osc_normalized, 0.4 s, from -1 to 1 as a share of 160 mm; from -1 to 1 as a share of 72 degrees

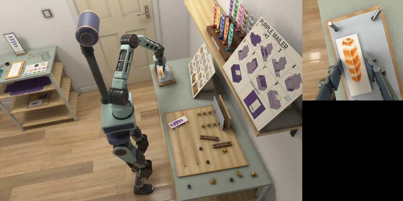R 355 511 69, -2 22 -98, 100 9 0, 50. Base. Camera 222 -1045 1399, 0 68 -73, 98 -14 -12

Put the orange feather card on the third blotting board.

[-0.002, 0.003, -0.002, 0.000, 0.000, 0.000, 0.05, 0.000, 0.000, 0.000]
